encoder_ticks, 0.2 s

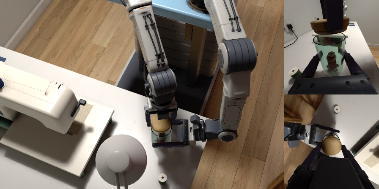R joints -41 62 57 0 61 11, 718 191 191, 0 0 -100, 50 -87 0, 68. L joints 30 83 85 77 77 12, 728 178 90, 33 -91 -26, -94 -34 0, 68. Torso joints 757. Camera 1147 350 1150, -45 -23 -86, -39 92 -4
1586,2758,2700,2047,2737,2169,68,2391,2993,3015,2922,2929,2184,68,757

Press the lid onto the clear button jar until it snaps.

1584,2767,2684,2048,2741,2170,50,2391,2993,3015,2922,2930,2184,50,757
